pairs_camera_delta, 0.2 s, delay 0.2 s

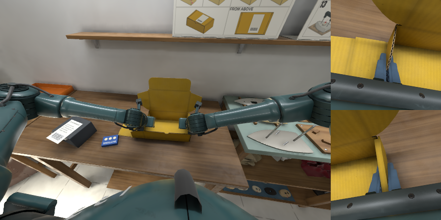R 121 78 583, 5 16 99, 100 6 -6, 10. L -96 70 606, 10 19 98, 99 11 -12, 2. Base. Head 8 42. Camera 474, 0 -75 -67

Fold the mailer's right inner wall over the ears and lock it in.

R: position x=+2 y=+7 z=+9 rotation rx=-0.2 ry=-0.7 rz=-0.7 grip=-10 | L: position x=-4 y=+11 z=+6 rotation rx=-2.0 ry=-0.3 rz=+0.4 grip=+20 | base forward=+0 left=+0 turn_left=+0.0
